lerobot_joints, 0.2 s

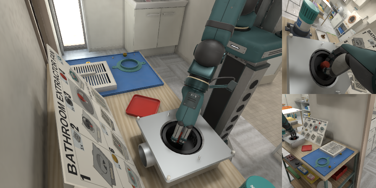R joints -31 42 105 -5 -4, 566 319 81, 4 -2 -100, 83 56 2, 20, tips 13 29 124, 22 64 125, 4 63 124. Torso joints 713. Base. Camera 837 544 496, -38 -67 -64, -89 45 5
{"j1.pos": -31.1, "j2.pos": 42.1, "j3.pos": 104.8, "j4.pos": -5.3, "j5.pos": -3.9, "grip.pos": 21, "thumb_x.pos": 12.6, "thumb_y.pos": 28.6, "thumb_z.pos": 123.9, "index_x.pos": 21.6, "index_y.pos": 64.4, "index_z.pos": 125.3, "middle_x.pos": 4.2, "middle_y.pos": 62.8, "middle_z.pos": 124.2, "t1.pos": 713.2, "forward.pos": 0.0, "left.pos": 0.0, "turn_left.pos": 0.0}

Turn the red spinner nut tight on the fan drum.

{"j1.pos": -29.6, "j2.pos": 42.1, "j3.pos": 107.0, "j4.pos": -8.5, "j5.pos": 23.3, "grip.pos": 5, "thumb_x.pos": 18.6, "thumb_y.pos": 41.6, "thumb_z.pos": 120.9, "index_x.pos": 21.0, "index_y.pos": 54.9, "index_z.pos": 123.2, "middle_x.pos": 4.2, "middle_y.pos": 62.5, "middle_z.pos": 124.1, "t1.pos": 713.1, "forward.pos": 0.0, "left.pos": 0.0, "turn_left.pos": 0.0}
